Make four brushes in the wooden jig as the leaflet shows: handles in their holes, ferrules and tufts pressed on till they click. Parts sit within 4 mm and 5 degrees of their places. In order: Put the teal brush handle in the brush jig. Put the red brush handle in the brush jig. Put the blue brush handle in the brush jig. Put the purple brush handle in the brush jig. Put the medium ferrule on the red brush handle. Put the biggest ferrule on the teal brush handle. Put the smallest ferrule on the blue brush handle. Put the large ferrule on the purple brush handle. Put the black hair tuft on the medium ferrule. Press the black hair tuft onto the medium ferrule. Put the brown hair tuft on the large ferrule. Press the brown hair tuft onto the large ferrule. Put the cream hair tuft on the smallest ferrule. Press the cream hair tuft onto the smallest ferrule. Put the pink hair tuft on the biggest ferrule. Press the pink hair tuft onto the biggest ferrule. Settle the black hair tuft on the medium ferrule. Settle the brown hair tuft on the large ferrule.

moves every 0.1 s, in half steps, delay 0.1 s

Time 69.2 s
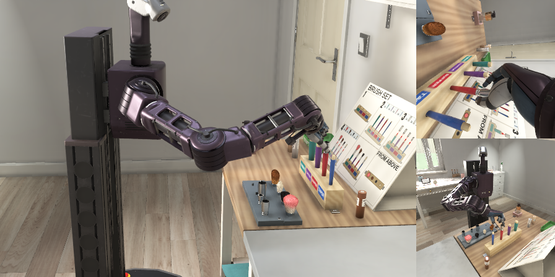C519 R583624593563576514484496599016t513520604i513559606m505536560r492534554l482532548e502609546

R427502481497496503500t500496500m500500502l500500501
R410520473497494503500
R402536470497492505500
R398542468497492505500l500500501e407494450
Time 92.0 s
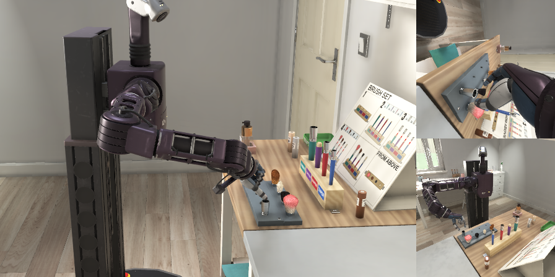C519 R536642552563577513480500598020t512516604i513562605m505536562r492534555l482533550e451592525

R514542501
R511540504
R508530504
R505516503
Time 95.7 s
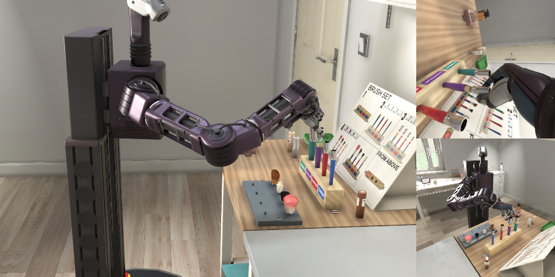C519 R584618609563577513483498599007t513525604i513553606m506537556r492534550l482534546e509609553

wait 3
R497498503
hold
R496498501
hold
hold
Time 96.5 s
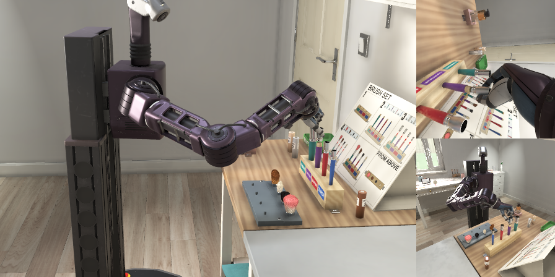C519 R583619609563576513483498599007t513525604i513553606m506537556r492534550l482534546e509609552

hold
R500504503
R500508503502502499500
R500514503t500505499i501493498m500501499r500501499
R498514501
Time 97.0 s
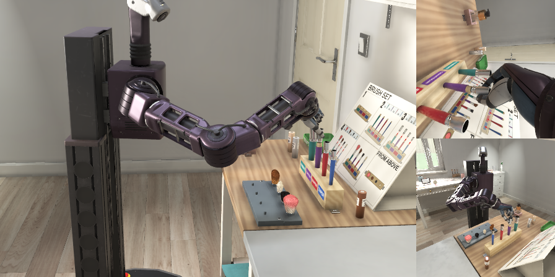C519 R584620609563576513484497599007t513525604i513553606m506537556r492534550l482534546e508610552

R498516501
R498516501
hold
hold
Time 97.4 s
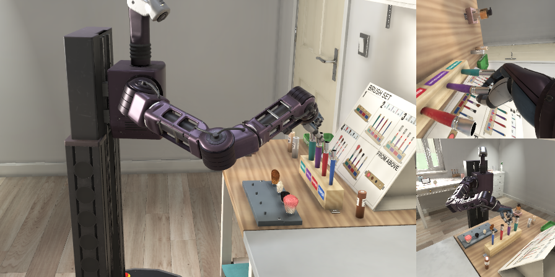C519 R584623609564576513484497599008t512524604i513552606m506538556r492535550l482534545e508612552

hold
Rt501509498i501491497
R498500504t502517495i503483494
R498504504t503526490i505476488r500500499l500501499
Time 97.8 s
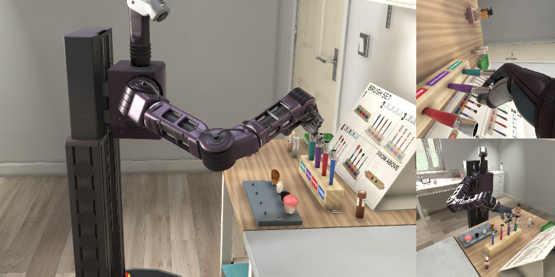C519 R584623609564576513484497599008t512524604i513551605m506538556r492535550l482534545e507612552

R497508503t503526490i505475488m500500498r500500498l500501498
R498510501
R498512501m500500498r500501498
Rt505526489
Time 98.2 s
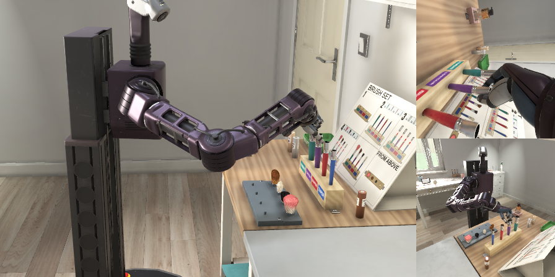C519 R584624609564576513484497599006t511526604i513550605m506538554r492535548l482535544e507613552

Rl500500499
hold
hold
Rt503513496i502487495
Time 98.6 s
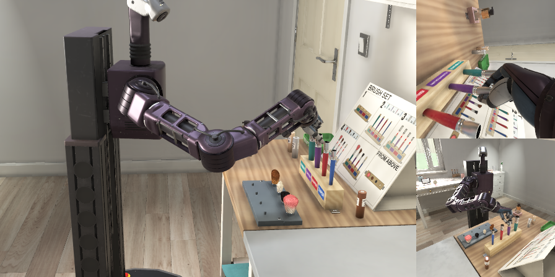C519 R584624609564576513484497599005t510526604i513550605m506538553r492536547l481535543e507613552

Rt500499500i500499500
Rt500498500i500502500
Rt501496500i500504500l500500501
Rt502495500i500506500m500500502r500500501
Rm500499504r500497503l501499504
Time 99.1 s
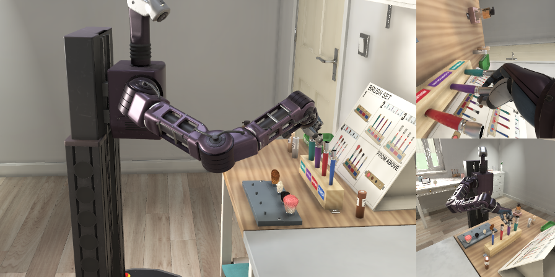C519 R584625609564576513484497599011t510523604i513554605m506538553r492536547l481535543e507613552

Rm500500505r500499504l500499503
Rt501500500m500500503r500499503l501498503
R493494501t501498500i500503500m500500503r499501504l501498503
R482484497m499500503
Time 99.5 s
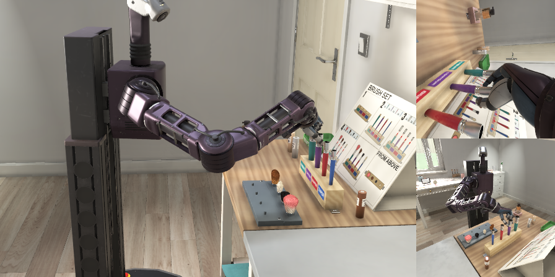C519 R583625609564576513484497599015t512520604i513558605m506537558r492534551l482533547e507613552

R461478488t501496501i500504500m499500505e474486469
R437480472m500500503r500500501
R418492454499502498500l500501501
R405508439499504496500t500499500
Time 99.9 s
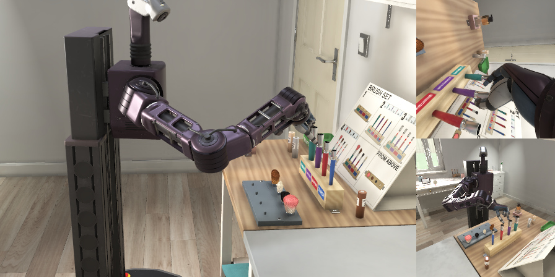C519 R575622605564576512484497599021t513516605i513563605m505537562r491535554l482532549e503611547

R404526426499504496500r500499501
R411542418499506496500
R423558413499506496500
R433568413499506496500r500500501
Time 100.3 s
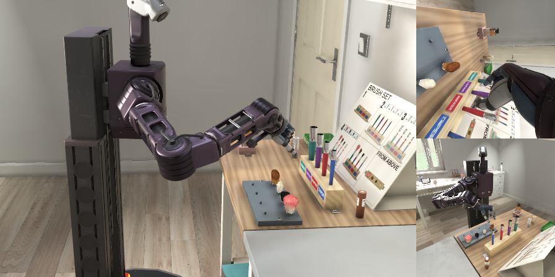C519 R557629589567573509489498599022t513515605i513563605m505537562r491534555l482533550e476610531

R442572415497506497500
R448570419496508495500
R456560432
R468544449497504497500
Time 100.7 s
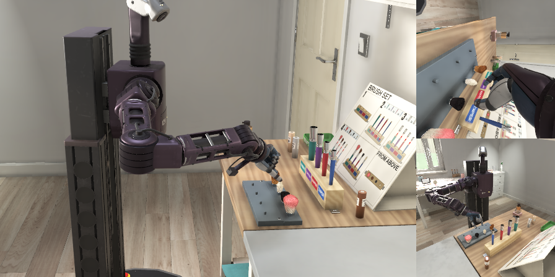C519 R547642573570571505493500600022t513515605i513563605m505537562r491534555l482533550e458602526

R483526470499502498500
R491512486
hold
R500500503
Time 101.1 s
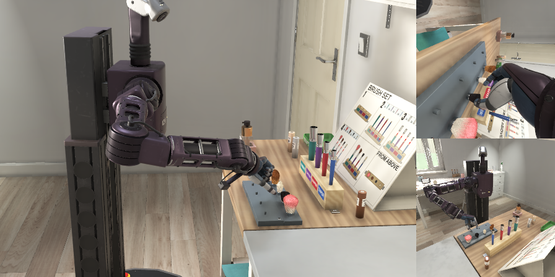C519 R544645569571571504494500600022t513515605i513563605m505537562r491534556l482533550e455599525

hold
hold
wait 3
R503500503
hold
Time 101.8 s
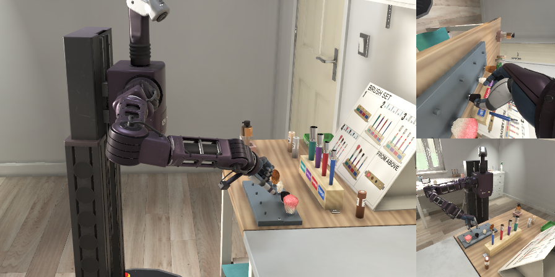C519 R544645569570571504494500600022t513515605i513563605m505537562r491534556l482533550e455599525

hold
R500498503
hold
R503500503
R510506502
R521514503
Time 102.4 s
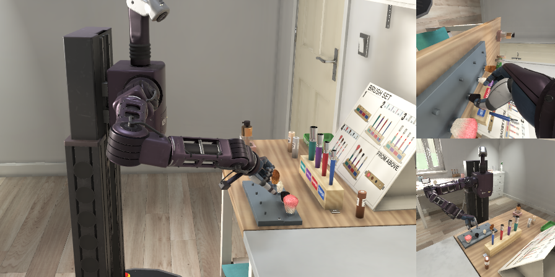C519 R545645569570571504494500600022t513515605i513563605m505537562r491534556l482533550e456599525

R532524504
R541530505
R538528505
R529522504
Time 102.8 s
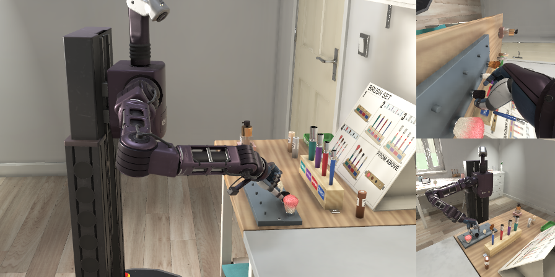C519 R551650569570571504494500600022t513515605i513563605m505537562r491534556l482533550e460606526

Re514508504
hold
hold
R500500503t500506500i500495500
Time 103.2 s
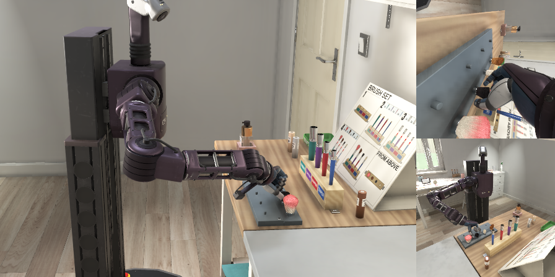C519 R554652570570571504494500600022t513515605i513563605m505537562r491534556l482533550e464609528

hold
Rt500505500i500495500
Rt500505500i500495500
Rt500505500i500495500
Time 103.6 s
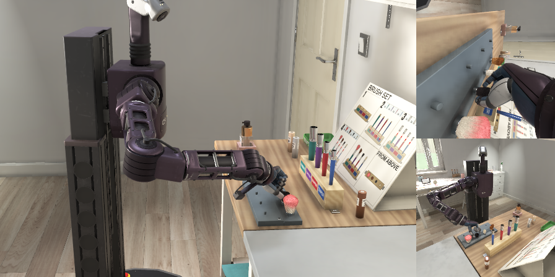C519 R554652570570571504494500600013t513522605i513557605m505537562r491534556l482533550e464609528

Rt500505500i500495500
Rt500505500i500495500
Rt500503499i500497499
Rt500507498i501493498m500500498r500500498l500500499
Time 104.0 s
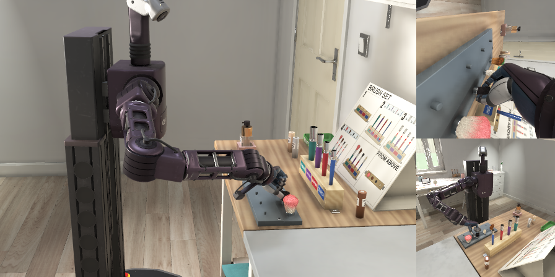C519 R554652570570571504494500600008t513525605i513554606m505537562r491534556l482533550e464609528

Rt500508497i501493497m500500497l501500498
R500496503t500509498i501492498r500500498
R500484500m500500497r500500498l501500498
R501468502t501508498r500500498l500500498
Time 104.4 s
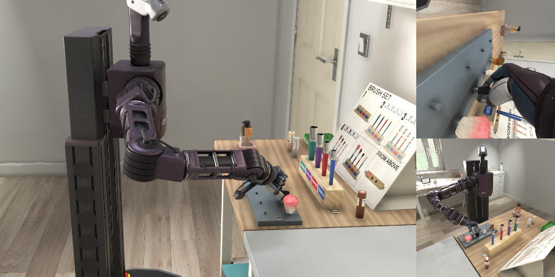C519 R554652570570571504494500600007t512525605i513553605m506537560r491534553l483533548e464609528

R506442508m500500497r500500498l500500498
R514416514
R526396522502500499500m500500497r500500498l500501498
R538388530
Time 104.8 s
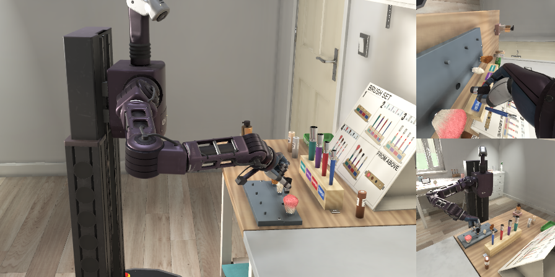C519 R556640571570571504494500600007t513526605i513553605m506537556r492534551l482533546e465607527

R549390540
R558398548r500501498l500501499
R571412558503500500500e602496538
R582428564
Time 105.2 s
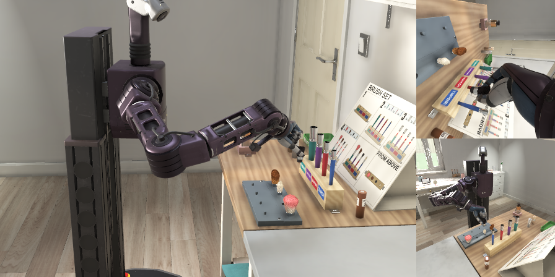C519 R565620578571571505494499600007t513526605i513553605m506537555r492535549l482534544e477608531

R583448566
R579464564
R561484551
R539496535
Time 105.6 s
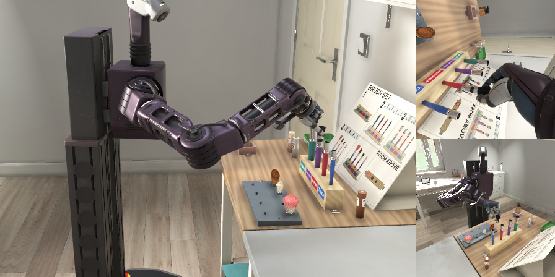C519 R581611590570571506494498600007t513526605i513553605m506537555r492535548l482535544e497606541

R520502517
R506502508502502499500
hold
hold
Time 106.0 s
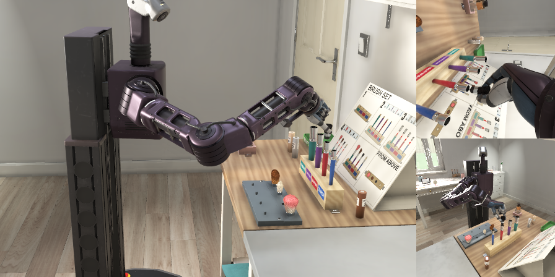C519 R585611593570571506494498600007t513526605i513553605m506537555r492535548l482535544e502606545

hold
R500498503
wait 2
R498500501502500499500
R498502501504500499500
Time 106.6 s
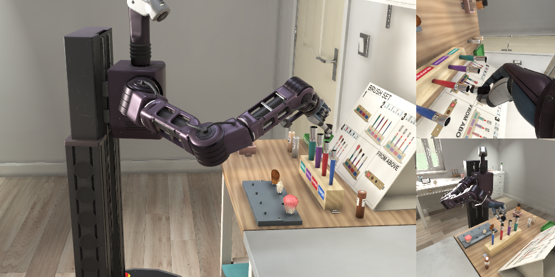C519 R585611594570571506494497600007t513526605i513553605m506537555r492535548l482535544e502606545

R500502500506500501500
R500502500507500502500
R500502500507500499500
R498506501
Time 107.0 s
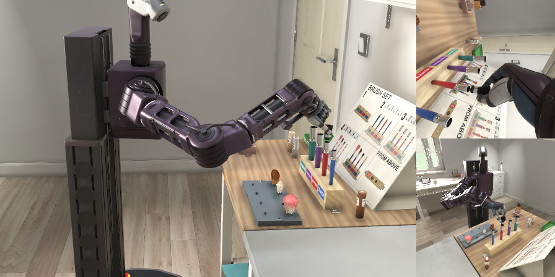C519 R585612593570571509495493600007t513526605i513553605m506537555r492535548l482535544e502608545

R498510501503500500500
R497514503
R500516503
R498512504
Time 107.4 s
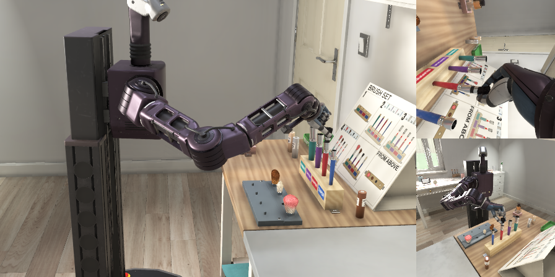C519 R585614593570571510494491599007t513526605i513553605m506537555r492535548l482535544e501609545

R500506503
R497502503
hold
hold
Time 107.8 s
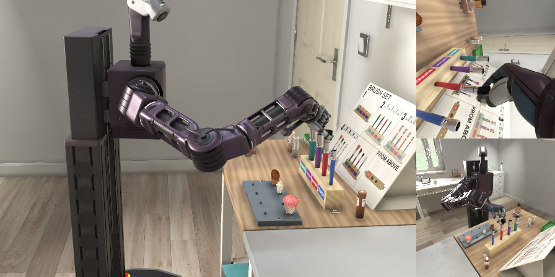C519 R585615593570571510495491599007t513526604i513553605m506537555r492535548l482535544e501610545

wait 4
R498500501
hold
hold
Rt501504499i501496499
Rt501500500i500499500
Rt500498500i500502500
Rt500496500i500504500
Rt500494500i500506500m500500502r500500502l500500501
Rt500496500i500504500m500501503r500498503l500500502
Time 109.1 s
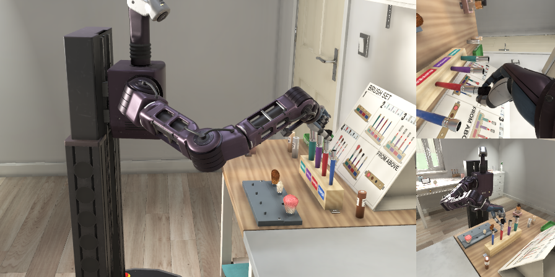C519 R585616593570571510495492599012t513523605i513556606m506537555r492535548l482535544e501610545

Rm500500505r500499505l500500503
Rm500500505l501498504
Rt500491500i500509500r500501503
R498496501501504504500m499499502r500500502l500499502
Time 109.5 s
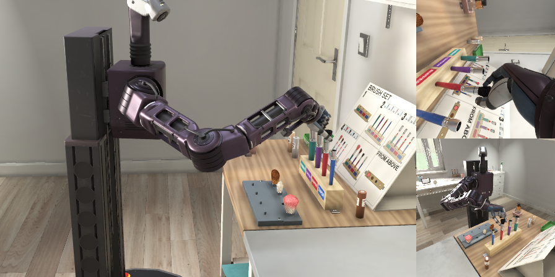C519 R585616593570571510495491599019t512518605i513562606m506537561r492534554l482533548e501610545

R500492503499510511500l500500502
R500488503498518520500m500500501r500500501
R501488504496522524500
R500492503497526528500
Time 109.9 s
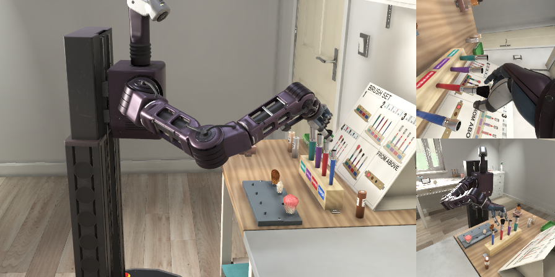C519 R585614593563578503505492600029t512511605i513568606m505537562r492534555l482533550e503607546

R500496500499528530500
R502500499499530530500
R502502499497528528500e519470513
R502502499498524525500e512466508
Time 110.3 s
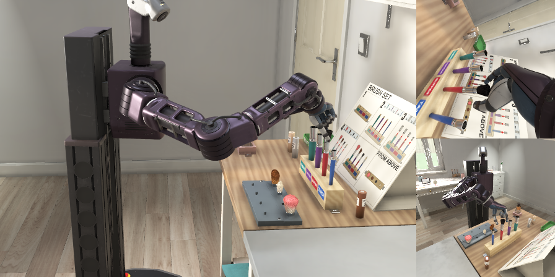C519 R585615592548587493522495597029t512511605i513568606m505537562r492534555l482533550e506603548

R499504498498518520500
R500508500499512514500
R500514500
R500520500
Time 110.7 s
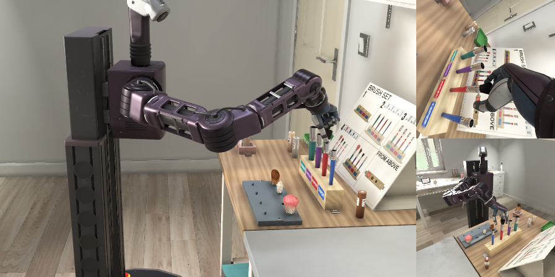C519 R585617592535593487534500594029t512511605i513568606m505537562r492534555l482533550e508599550

R500520500
R502524499
R504526499
Rm499500504
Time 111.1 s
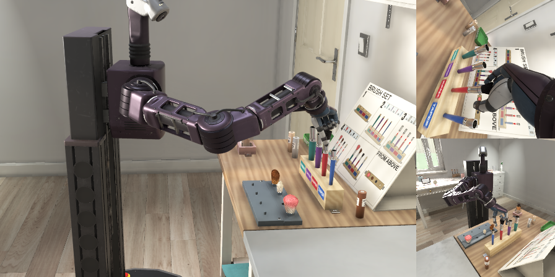C519 R585618592536592488534499594029t512511605i513568606m506537559r492534555l482533550e508600550

hold
hold
R502524499m500500506
R502526499
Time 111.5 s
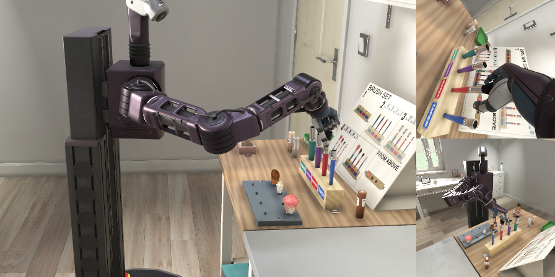C519 R585618592536592488534499594029t512511605i513568606m505536559r492534555l482533550e508600550

Rm500500507
Rm500501506
Rm500501507
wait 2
R504516499m499501508
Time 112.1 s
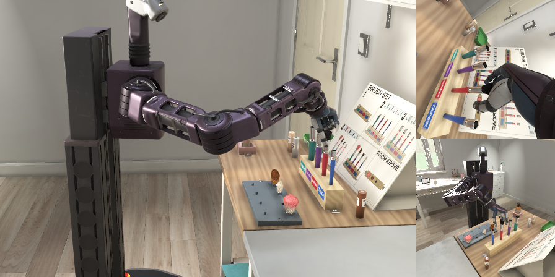C519 R585618592537592488534498594029t512511605i513568606m506536559r492534555l482533550e508600549

R503504500m499501508
R501490502e499484498
R495478504e495472494
R473466512m500501504e486466483
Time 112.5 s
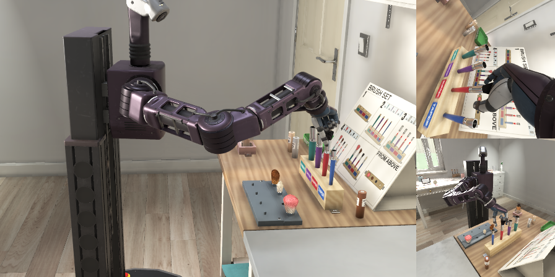C519 R585618592536593488534499594029t512511605i513568606m505536565r492534555l482533550e508599550

R445462522499498498500t500501500i500499500m500500498
R420490525498492491500t500506499i500495499m500500495r500500499l500500499
R407524523497484484500t500501500i500500499r500499500l501500500
R400560518496476477500i500501500r500500501l501500500
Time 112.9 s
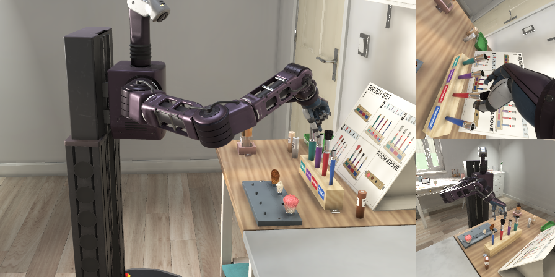C519 R577612594537592487532500595027t512512604i513567605m505537565r492534555l482533550e503595545

R401578515497472471500m500500499r500500501
R402590514497468469500
R405590514496468467500
R408588514496470470500
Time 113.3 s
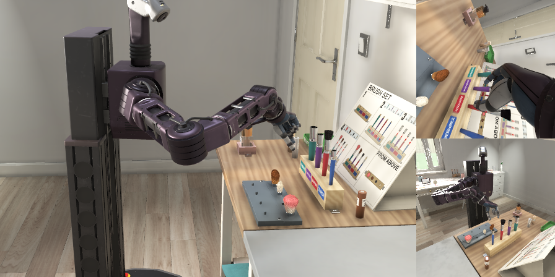C519 R560625597555583493516498599028t512512605i513568605m505537563r492534556l483533550e487603534

R415580514495472473500
R434560511496478480500
R454542507498484486500
R478522505499492493500
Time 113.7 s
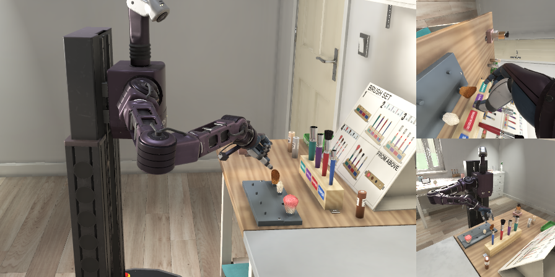C519 R544640599570572502498500600028t512512605i513568605m505537563r492534556l483533550e470605528

R491510502
hold
hold
hold
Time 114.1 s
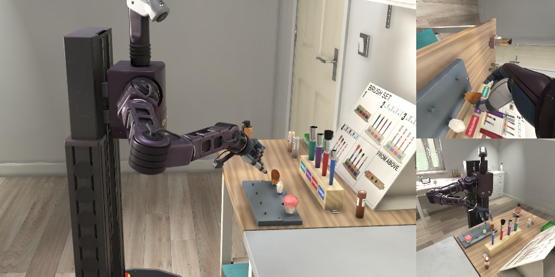C519 R541643600572569504494500600028t512512605i513568605m505537563r492534556l483533550e468605528

hold
hold
R503500503
hold
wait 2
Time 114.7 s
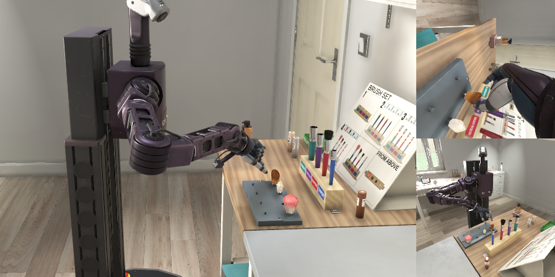C519 R542643600572569504494500600028t512512605i513568605m505537563r492534556l483533550e468605528

R510508502
R521516503
R535528505e529512510
R541532505
R538528502
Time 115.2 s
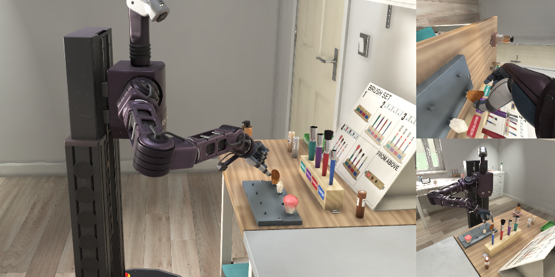C519 R545645600572570504494500600028t512512605i513568605m505537563r492534556l483533550e471607529

R528522503
R515512503
hold
hold
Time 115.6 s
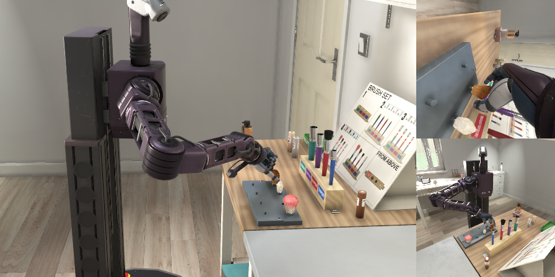C519 R551650600572570504494500600028t512512605i513568605m505537563r492534556l483533550e475610530

Rt500505500i500495500
hold
Rt500505500i500495500
Rt500504500i500495500
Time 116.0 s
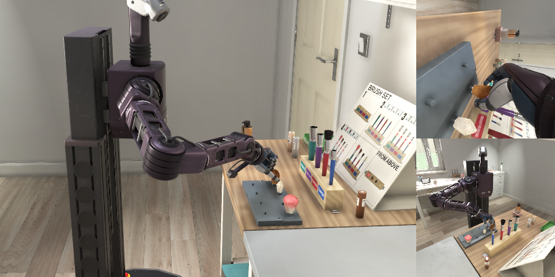C519 R551650600572569504494500600022t512516605i513564605m505537563r492534556l483533550e476610530

Rt500504500i499495500
Rt500504500i499495500
Rt500504500i500495500
Rt500505500i500494500
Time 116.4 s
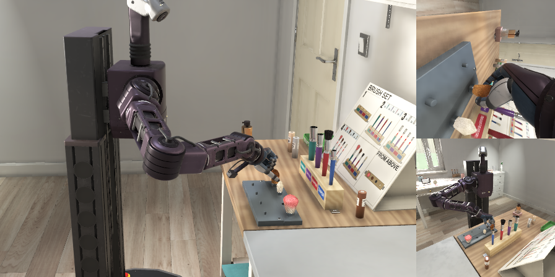C519 R551650600572569504494500600015t513520605i512559606m505537563r492534556l483533550e475610530

Rt500503499i500496499
Rt500507498i501492498m500500498r500500498l500500498
R498498501t501508498m500500497
R500486500t501509498i501492498r500500497l500500498
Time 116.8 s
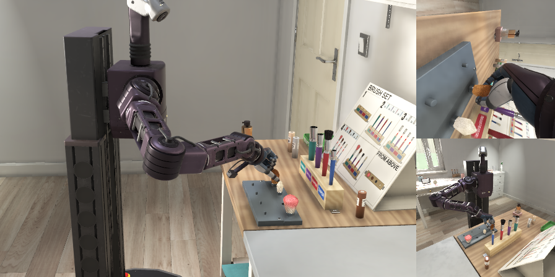C519 R551650600572569504494500600013t513521604i512557605m505537561r492534555l483533549e475610530

R501468502m500500497l500500498
R505438503r500500498l500500498
R509412505i501492498m500500497r500500498l500500498
R516392507
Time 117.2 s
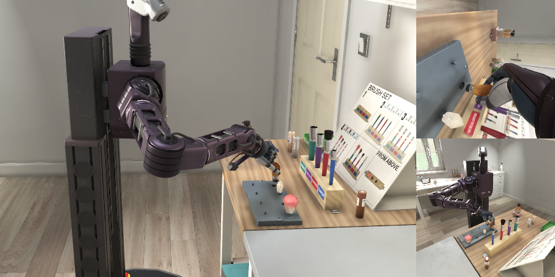C519 R552642600572569504494500600013t513522604i512556605m505537558r492534552l482533547e476608530

R526382509m500500497r500500498l500501498
R543382514
R561390520
R580404524r500501499l500501499
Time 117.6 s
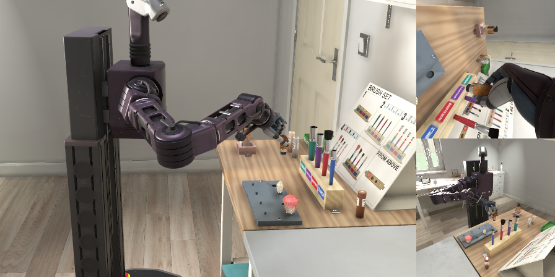C519 R558621602572570504494500600013t513522604i512556605m505537555r492533550l482534545e482603532

R594420528
R595444530e582480554
R591464528e570484553
R569490520r499501499e550490541
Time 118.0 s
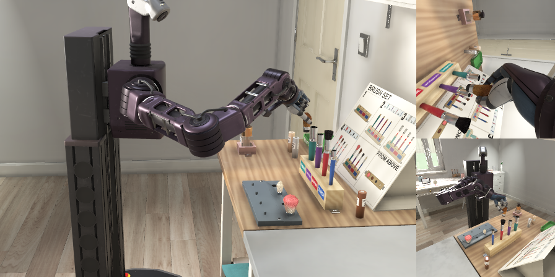C519 R577606608571570504494500600013t513521604i512556605m505537555r492534549l482535544e502598544

R544508513
R521512506
R508508504500500497500
hold
